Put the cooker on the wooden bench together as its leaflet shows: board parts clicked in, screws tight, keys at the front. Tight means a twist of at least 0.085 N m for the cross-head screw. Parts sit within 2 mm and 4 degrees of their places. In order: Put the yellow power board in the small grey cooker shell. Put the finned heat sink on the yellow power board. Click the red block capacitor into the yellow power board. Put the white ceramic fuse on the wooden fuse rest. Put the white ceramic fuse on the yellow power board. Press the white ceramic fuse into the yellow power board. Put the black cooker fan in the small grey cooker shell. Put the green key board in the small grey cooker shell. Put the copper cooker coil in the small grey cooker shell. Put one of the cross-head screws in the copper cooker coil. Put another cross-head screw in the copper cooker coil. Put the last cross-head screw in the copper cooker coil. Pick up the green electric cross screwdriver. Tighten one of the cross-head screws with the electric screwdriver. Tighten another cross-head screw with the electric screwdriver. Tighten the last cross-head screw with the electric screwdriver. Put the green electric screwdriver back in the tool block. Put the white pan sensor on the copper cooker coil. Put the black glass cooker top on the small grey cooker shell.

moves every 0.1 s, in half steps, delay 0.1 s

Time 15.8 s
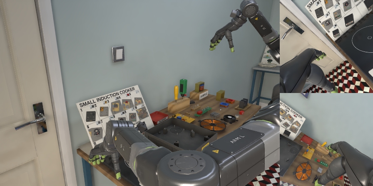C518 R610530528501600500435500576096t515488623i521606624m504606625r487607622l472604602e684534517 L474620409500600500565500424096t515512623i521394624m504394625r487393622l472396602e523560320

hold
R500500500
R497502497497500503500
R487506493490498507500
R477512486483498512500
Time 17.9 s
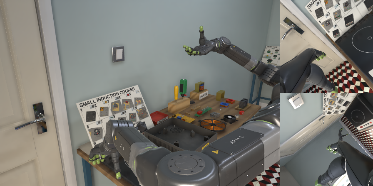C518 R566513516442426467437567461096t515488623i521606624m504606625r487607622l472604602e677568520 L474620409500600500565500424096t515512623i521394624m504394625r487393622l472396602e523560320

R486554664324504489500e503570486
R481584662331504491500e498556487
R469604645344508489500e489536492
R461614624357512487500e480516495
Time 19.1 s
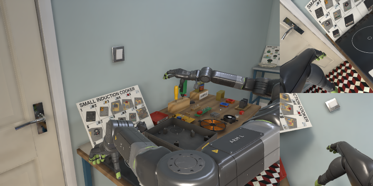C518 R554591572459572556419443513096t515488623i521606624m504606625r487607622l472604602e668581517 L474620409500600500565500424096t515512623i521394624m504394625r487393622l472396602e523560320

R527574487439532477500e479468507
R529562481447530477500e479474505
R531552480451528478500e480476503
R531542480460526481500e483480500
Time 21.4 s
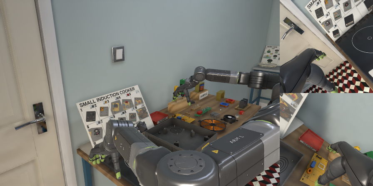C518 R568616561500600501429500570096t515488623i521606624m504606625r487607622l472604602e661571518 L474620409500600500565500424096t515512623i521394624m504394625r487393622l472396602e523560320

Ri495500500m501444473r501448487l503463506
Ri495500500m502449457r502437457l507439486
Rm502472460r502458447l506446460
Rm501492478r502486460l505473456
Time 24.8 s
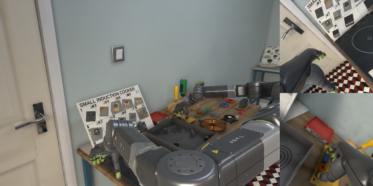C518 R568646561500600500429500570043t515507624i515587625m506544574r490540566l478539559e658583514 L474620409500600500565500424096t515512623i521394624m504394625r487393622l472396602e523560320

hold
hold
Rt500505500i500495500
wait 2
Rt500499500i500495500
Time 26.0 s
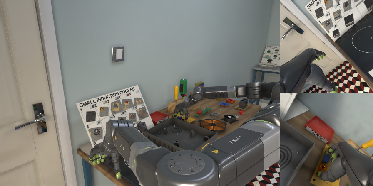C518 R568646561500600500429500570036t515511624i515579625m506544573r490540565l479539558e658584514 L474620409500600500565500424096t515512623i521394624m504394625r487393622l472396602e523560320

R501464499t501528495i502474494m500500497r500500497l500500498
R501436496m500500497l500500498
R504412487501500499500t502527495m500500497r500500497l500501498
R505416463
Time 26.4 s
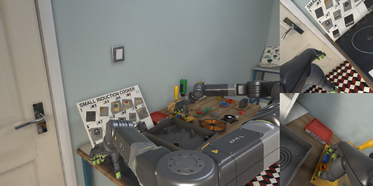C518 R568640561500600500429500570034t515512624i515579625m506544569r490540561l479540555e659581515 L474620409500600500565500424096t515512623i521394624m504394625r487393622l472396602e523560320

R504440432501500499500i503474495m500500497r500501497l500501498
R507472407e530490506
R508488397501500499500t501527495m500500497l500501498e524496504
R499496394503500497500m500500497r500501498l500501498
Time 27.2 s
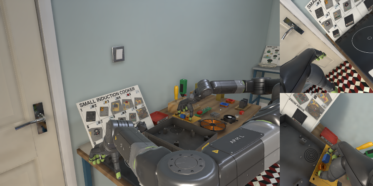C518 R565627526502600503429500570034t515512624i515579625m506544563r490541556l478542551e659579516 L474620409500600500565500424096t515512623i521394624m504394625r487393622l472396602e523560320

R422500431503500497500e408500475
R418496435503500497500e406498468
R417496439e404498461
R418498438501500499500e406498454
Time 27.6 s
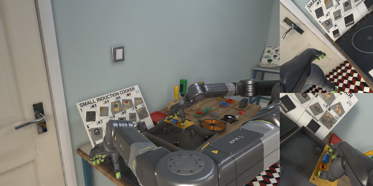C518 R551628513504600504429500571034t515512624i514579625m506545562r490543556l478542551e645579512 L474620409500600500565500424096t515512623i521394624m504394625r487393622l472396602e523560320

R418498438501500499500e407496447
R425508442503500500500e417500445
R438532452503500500500
R461550471
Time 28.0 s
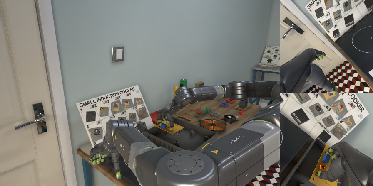C518 R534629500506600505429500571034t515512624i514579625m506545562r490543556l478542551e627579501 L474620409500600500565500424096t515512623i521394624m504394625r487393622l472396602e523560320

R484556488
R499542499
R504520499
R503502500501500501500
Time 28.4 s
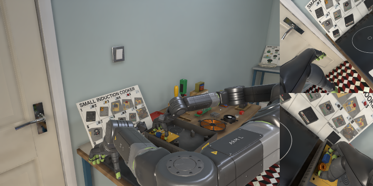C518 R529639496506600505429500571034t515512624i514579625m506545562r490543556l478542551e622584495 L474620409500600500565500424096t515512623i521394624m504394625r487393622l472396602e523560320

hold
hold
R503498500
R504502499500498500500
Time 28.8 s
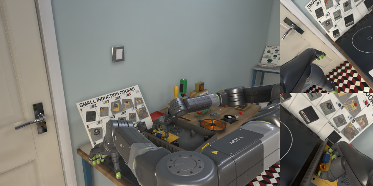C518 R529640496506600506429500571034t515512624i514579625m506545562r490543556l478542551e622584494 L474620409500600500565500424096t515512623i521394624m504394625r487393622l472396602e523560320

R506506500500496500500t500526495
R506508500500494500500
R504508499
R503508497
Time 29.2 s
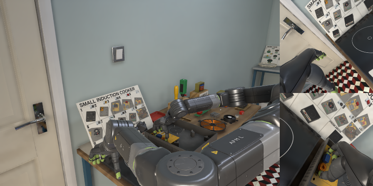C518 R529642496506600506427500568034t514512624i514579625m506545562r490543556l478542551e622585495 L474620409500600500565500424096t515512623i521394624m504394625r487393622l472396602e523560320

R503506500500498500500
R503506500
R503506500
R503508500
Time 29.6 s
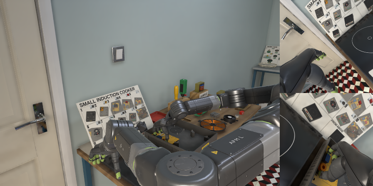C518 R529644496506600506427500568034t514513624i514580625m506545562r490543556l478542551e623586494 L474620409500600500565500424096t515512623i521394624m504394625r487393622l472396602e523560320

R503508500
R503508500
R503504500
hold
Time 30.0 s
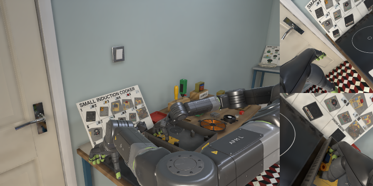C518 R529645496505600506427500568034t514513624i514579625m506545562r490543556l478542551e623587494 L474620409500600500565500424096t515512623i521394624m504394625r487393622l472396602e523560320

R503496500
hold
hold
hold
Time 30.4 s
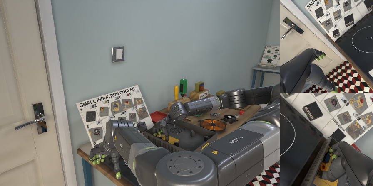C518 R529645496506600506427500568034t514513624i514579625m506545562r490543556l478542551e623587494 L474620409500600500565500424096t515512623i521394624m504394625r487393622l472396602e523560320

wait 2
R503498500t500513499i502486499
Rt499500500i500499500
Rt500499500i500501500
Rt500499500i500501500
Rt500498500i500502500
Rt500498500i500502500
Rt500495500i500506500m500499504r500498504l501498502
Rt501497500i501506500m500499506r500499504l501497503
Ri501506500m500500506r500498507l500498505
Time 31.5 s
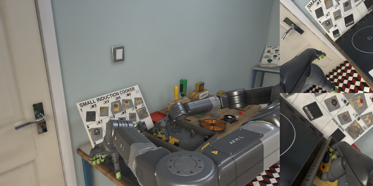C518 R529645496506600506427500568041t514508624i514584625m506545563r490542556l478541551e623587494 L474620409500600500565500424096t515512623i521394624m504394625r487393622l472396602e523560320

Ri501502500m500500506l500499504
R501488499i500499500m500500506r500500504
R501472499r500500502l501500502
R503454500r500500502l501500502
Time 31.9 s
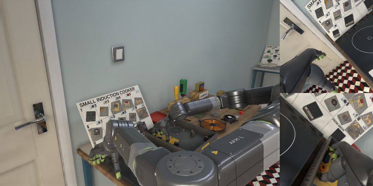C518 R529645496506600506427500568045t515506624i515588625m506544572r490541563l478539557e623587494 L474620409500600500565500424096t515512623i521394624m504394625r487393622l472396602e523560320

R504442501
R503440500r500500502l500500502
R501446501
R503462500
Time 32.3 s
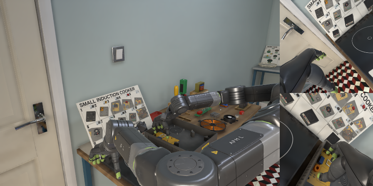C518 R529635496505600506427500568044t515506624i515587625m506544574r490541565l479539559e623583496 L474620409500600500565500424096t515512623i521394624m504394625r487393622l472396602e523560320

hold
hold
R503498500
hold
Ri500501500m500500501
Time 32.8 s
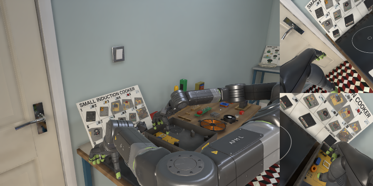C518 R529630496506600506427500568044t515506624i515587625m506544574r490541566l478539560e623581497 L474620409500600500565500424096t515512623i521394624m504394625r487393622l472396602e523560320

Rt500496501i502505501m499500512
Rt500489500i505509501m499513534
Rt500485499i506515499m499544547
Rt500486498i506510499m501558537
Ri504509498m501543516
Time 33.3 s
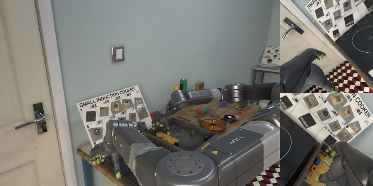C518 R529630496506600506427500568065t515496625i520597626m505556609r490541566l478539560e623581497 L474620409500600500565500424096t515512623i521394624m504394625r487393622l472396602e523560320

Rm501523502
Rm501510500
Rm500507500
R506488503m500503500
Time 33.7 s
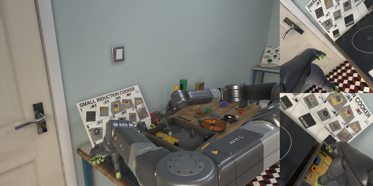C518 R529630496506600506427500568096t515488623i523606624m506604626r490541566l478539560e623581497 L474620409500600500565500424096t515512623i521394624m504394625r487393622l472396602e523560320

R511468508i500499500
R530464523499502501500t500502501i500497501m500499500e525480526
R557480544t500507502i500495502m500497501r500500498l501500499e553492543
R580496564499504501500t500501500i500497501m501500500r500499500l501500500e575502552
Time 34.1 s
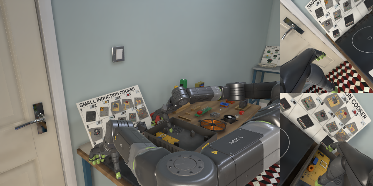C518 R531626498505600506427500568096t515488623i523605624m506606625r490541566l478539560e625579499 L474620409500600500565500424096t515512623i521394624m504394625r487393622l472396602e523560320

R588504568499504501500t500501500i500499500m500497499e583506549
R586502566499504501500t500501500i500499500m500497499e584502542
R585502565499504501500t500504501i500503499m499500500e584502537
R585502565499504501500t500511502i500501500m500498501r500501499l500500499e585500532
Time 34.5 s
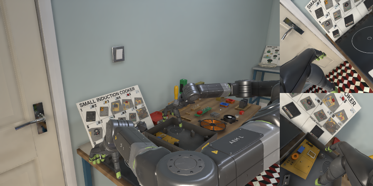C518 R548626512504600505429499570094t515491624i523598627m506602625r490540566l479539560e642579510 L474620410500600500565500424096t515512623i521394624m504394625r487393622l472396602e523560320

R588504568499504501500t500502500i501504498m500497500r500501500l500501500
R585502568t500501500i501501499m500495500
R586502569497504500500m500496500r500500501l500500501
R585502568t500502500i500502499m500496500
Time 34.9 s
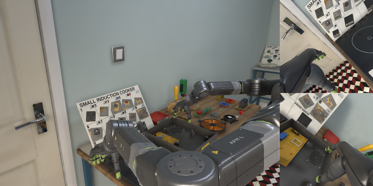C518 R565627526503600504430499572087t515497625i524598627m506600625r490541566l479539559e660580516 L474620409500600500565500424096t515512623i521394624m504394625r487393622l472396602e523560320

R585502565499504501500i500503498e579490507
R585502565499504501500t500504500i500498498m500496500e579486504
R586502566499504501500t500504501i500505499r500500499l500500499e578486500
R586504566499504501500t500511501i500501500m500494500r500500497l501500497e573488496
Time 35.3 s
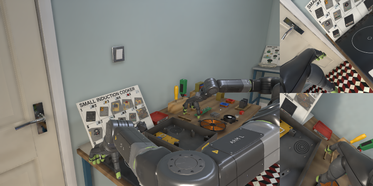C518 R584628542503600503433500574080t515500625i523594627m506595625r490540566l479539560e681577518 L474620409500600500565500424096t515512623i521394624m504394625r487393622l472396602e523560320

R585502568499504501500t500502500i500503499m500498500r500500499l501500500e568488493
R585502568499504501500i500493499m500497500r500500501l500500501e565488490
R585502568499504501500t500498499i500494499e561488489
R586502566499504501500t500500499i500493499m500497500e555486489
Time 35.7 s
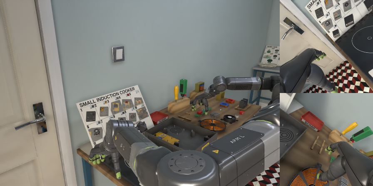C518 R599629554502600502434500575074t515504625i523595626m506591625r490540565l479539559e691575517 L474620409500600500565500424096t515512623i521394624m504394625r487393622l472396602e523560320

R586504566499504501500t500502499i500497499
R585502568t500503500i500497500m500496500
R586502569499504501500t500503500m500498500
R583504566t500510500i500495500m500494499r500500498l501500498
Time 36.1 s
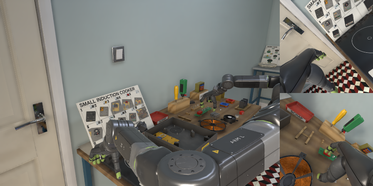C518 R618629570501600501436500577067t515506624i523588625m506587625r490540566l478539560e703573514 L474620409500600500565500424096t515512623i521394624m504394625r487393622l472396602e523560320

R580508564500504503500t499500500i501500500m500499500r500499500l501500500
R562520548t500509500i500495500m500494500r500500499l500500499
R536538526t500498500i500499500m500501501r500500501l500500501
R511538508t500499500
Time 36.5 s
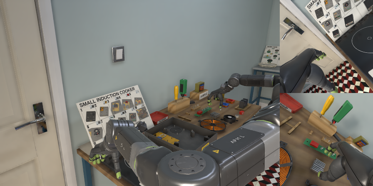C518 R632633582499600500438500579057t515512625i524585626m506583625r490540565l479539559e707573513 L474620409500600500565500424096t515512623i521394624m504394625r487393622l472396602e523560320

R501522501m500502500
hold
hold
hold
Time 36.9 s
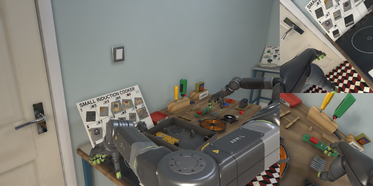C518 R632637582500600500438499578060t515509625i523585625m506584625r490540566l479539560e706575513 L474620409500600500565500424096t515512623i521394624m504394625r487393622l472396602e523560320

hold
hold
R499498499
hold
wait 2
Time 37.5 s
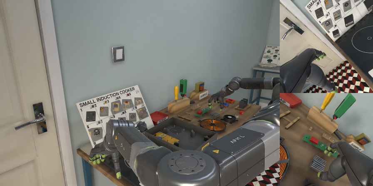C518 R632637582500600500438499579060t515509625i523585625m506584625r490540566l479539560e706575513 L474620409500600500565500424096t515512623i521394624m504394625r487393622l472396602e523560320

R500514500
R499530501499500499500e489504503
R499542501
R499542501
R503540500
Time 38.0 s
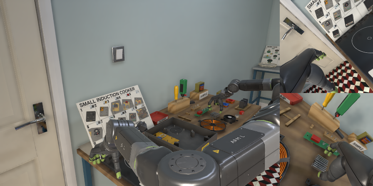C518 R632642582500600500438500578060t515509625i523585625m506584625r490540566l479539560e704576513 L474620409500600500565500424096t515512623i521394624m504394625r487393622l472396602e523560320

R501532499
R500516500
hold
hold
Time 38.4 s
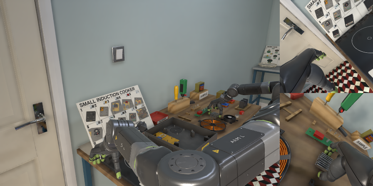C518 R632649582500600500438500578060t515509625i523585625m506584625r490540566l479539560e703578513 L474620409500600500565500424096t515512623i521394624m504394625r487393622l472396602e523560320

hold
Rt500505500i500495500m500495500
hold
Ri500495500m500495500
Rt500504500i500495500m500495500
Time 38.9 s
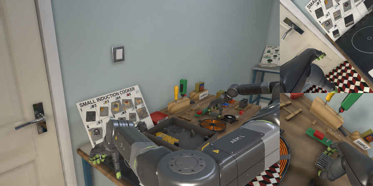C518 R632649582500600500438500579051t515514625i523580625m506580625r490540566l479539560e703578513 L474620409500600500565500424096t515512623i521394624m504394625r487393622l472396602e523560320

Rt500504500i500495500m500495500
Rt500504500i500495500m500495500
Rt500504500i500495500m500495500
Rt500504500i500495500m500495500
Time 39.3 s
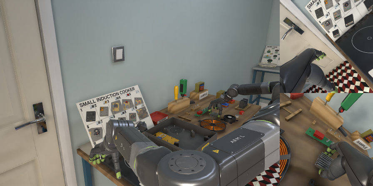C518 R632649582500600500438500579042t515517625i523574626m506574626r490540566l479539560e703578513 L474620409500600500565500424096t515512623i521394624m504394625r487393622l472396602e523560320

Rt500501500i500499500m500499500
Rt500508498i500497499m500497498r500500499l500500499
R501500499t501516497i499494499m500494498r500500497l501500497
Rt501520496i499491498m500491497
Rr500500497
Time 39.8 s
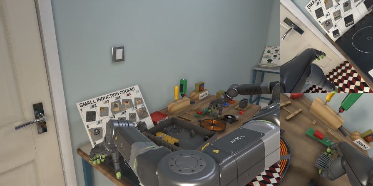C518 R632649582500600500438500579040t515518624i524573625m506573625r490540565l479539559e703578513 L474620409500600500565500424096t515512623i521394624m504394625r487393622l472396602e523560320

Rt502519496i499490498m500490497r500500497l501500497
hold
Rr500500497
Rr500500497l500500498
R500484500
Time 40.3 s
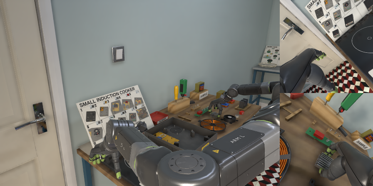C518 R632649582500600500438500579039t515519624i523573625m506573625r490540561l480539555e703578513 L474620409500600500565500424096t515512623i521394624m504394625r487393622l472396602e523560320

R500460500
R499430499t501519496r500501498l500501499
R494408494
R478408479
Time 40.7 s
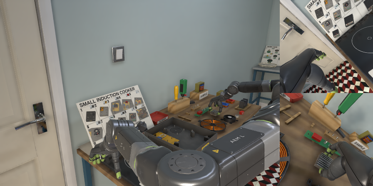C518 R631640582500600500438500579039t515519624i523573625m507573625r491540558l479540553e705574513 L474620409500600500565500424096t515512623i521394624m504394625r487393622l472396602e523560320

R452428457500498500500r499501499l500501499
R431460439
R418482429500496500500e476498510
R415496427r500501499l500501499e465502513
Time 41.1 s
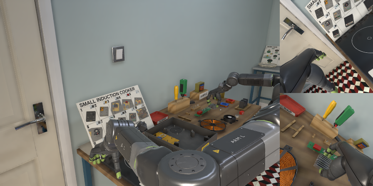C518 R623628575500600500438500578039t515519624i523573625m507573625r490541557l478541552e705572514 L474620409500600500565500424096t515512623i521394624m504394625r487393622l472396602e523560320

R417498428499496499500
R417498428
R418498427499496501500
R417498425
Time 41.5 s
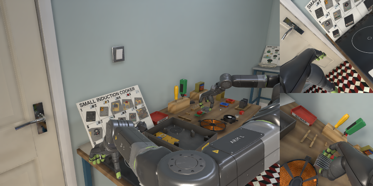C518 R606627560501600500436501577039t515519624i523573625m507573625r490542556l478542551e697574516 L474620409500600500565500424096t515512623i521394624m504394625r487393622l472396602e523560320

R419498428500498500500
R419498428500498500500e434512508
R417498425500496500500e427508507
R417498428500496500500e424508504
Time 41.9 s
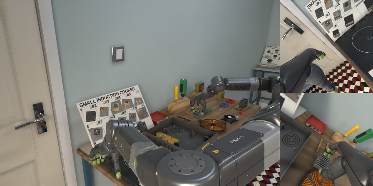C518 R589627544500600500434501575039t515519624i523573625m507573625r490542556l478542551e685577518 L474620409500600500565500424096t515512623i521394624m504394625r487393622l472396602e523560320

R419498428500496500500e421512499
R419498428e418512493
R418498427500498500500e414510489
R418498427500496500500e412508485
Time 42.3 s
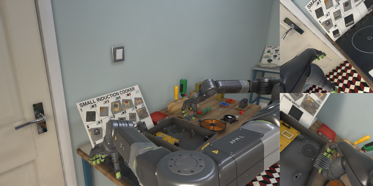C518 R572627529500600500433501574039t515519624i523573625m507573625r490542556l478542551e668579518 L474620409500600500565500424096t515512623i521394624m504394625r487393622l472396602e523560320

R419498428e413508480
R419496428e410506475
R421498427500498500500e410506469
R425508431501496501500e417508465
